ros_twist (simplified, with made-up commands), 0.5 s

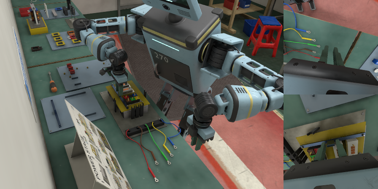R 338 -142 89, 0 0 -100, -34 -94 0, 33. L 403 390 143, 1 0 -100, 32 95 0, 17. Base. Camera 1060 684 911, -59 -54 -61, -69 72 3

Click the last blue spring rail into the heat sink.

right_twist: {linear: {x: 0.000, y: 0.000, z: 0.036}, angular: {x: 0.00, y: 0.00, z: 0.00}}
right_gripper: {position: 0.036}
left_twist: {linear: {x: 0.000, y: 0.000, z: 0.000}, angular: {x: 0.00, y: 0.00, z: 0.00}}
left_gripper: {position: 0.017}
cmd_vel: {linear: {x: 0.000, y: 0.000}, angular: {z: 0.000}}
